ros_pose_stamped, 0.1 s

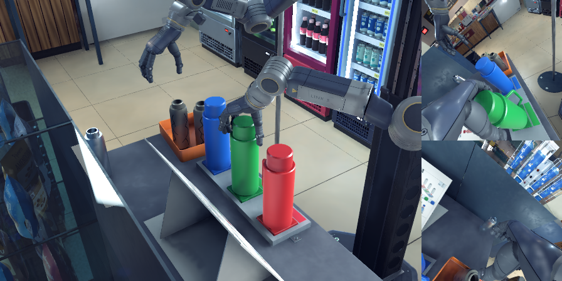R 567 -325 303, 0 0 -100, 100 2 0, 79, tips 15 0 124, 21 94 125, 4 93 125, -12 94 122, -28 94 107. L 463 -38 214, 0 1 -100, -24 97 1, 86, tips 15 4 124, 21 -97 125, 4 -97 125, -13 -97 122, -27 -97 106. Base. Camera 955 801 844, -35 -75 -55, -89 45 -6
right_pose: {position: {x: 0.5668, y: -0.3246, z: 0.3029}, orientation: {x: 0.698, y: 0.716, z: 0.001, w: 0.000}}
right_gripper: {position: 0.0786}
right_thumb: {thumb_x: 0.0146, thumb_y: -0.0001, thumb_z: 0.1242}
right_index: {index_x: 0.0215, index_y: 0.0938, index_z: 0.1254}
right_middle: {middle_x: 0.0042, middle_y: 0.0932, middle_z: 0.1250}
right_ring: {ring_x: -0.0122, ring_y: 0.0939, ring_z: 0.1219}
right_little: {little_x: -0.0278, little_y: 0.0939, little_z: 0.1075}
left_pose: {position: {x: 0.4626, y: -0.0384, z: 0.2138}, orientation: {x: -0.121, y: 0.993, z: 0.005, w: 0.002}}
left_gripper: {position: 0.0859}
left_thumb: {thumb_x: 0.0152, thumb_y: 0.0038, thumb_z: 0.1242}
left_index: {index_x: 0.0211, index_y: -0.0970, index_z: 0.1252}
left_middle: {middle_x: 0.0035, middle_y: -0.0971, middle_z: 0.1251}
left_ring: {ring_x: -0.0128, ring_y: -0.0975, ring_z: 0.1216}
left_little: {little_x: -0.0272, little_y: -0.0966, little_z: 0.1063}
base: {forward: 0.0000, left: 0.0000, turn_left: 0.000}

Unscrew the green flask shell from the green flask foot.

right_pose: {position: {x: 0.5668, y: -0.3248, z: 0.3028}, orientation: {x: 0.698, y: 0.716, z: 0.001, w: 0.000}}
right_gripper: {position: 0.0789}
right_thumb: {thumb_x: 0.0146, thumb_y: -0.0004, thumb_z: 0.1243}
right_index: {index_x: 0.0215, index_y: 0.0937, index_z: 0.1254}
right_middle: {middle_x: 0.0042, middle_y: 0.0930, middle_z: 0.1249}
right_ring: {ring_x: -0.0122, ring_y: 0.0940, ring_z: 0.1218}
right_little: {little_x: -0.0279, little_y: 0.0946, little_z: 0.1075}
left_pose: {position: {x: 0.4630, y: -0.0392, z: 0.2152}, orientation: {x: 0.097, y: 0.995, z: 0.001, w: 0.002}}
left_thumb: {thumb_x: 0.0153, thumb_y: 0.0037, thumb_z: 0.1243}
left_middle: {middle_x: 0.0036, middle_y: -0.0981, middle_z: 0.1250}
left_ring: {ring_x: -0.0127, ring_y: -0.0976, ring_z: 0.1216}
left_little: {little_x: -0.0273, little_y: -0.0976, little_z: 0.1058}
base: {forward: 0.0000, left: 0.0001, turn_left: 0.000}
